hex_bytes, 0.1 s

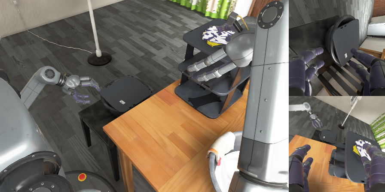R 214 362 544, -38 64 67, 60 -37 70, 151, tips 22 -87 176, 22 87 176, -22 87 176, -22 -87 176. L -297 827 829, 66 71 25, 66 -71 25, 80, tips 22 50 176, 22 -49 176, -22 -49 176, -22 49 176. Camera 1453, 0 72 70, 100 -1 0

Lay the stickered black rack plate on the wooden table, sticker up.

8008008008008008000008008008008008008008008008008008008007CC7F58D280080080078F800800800800800800800800800800800800
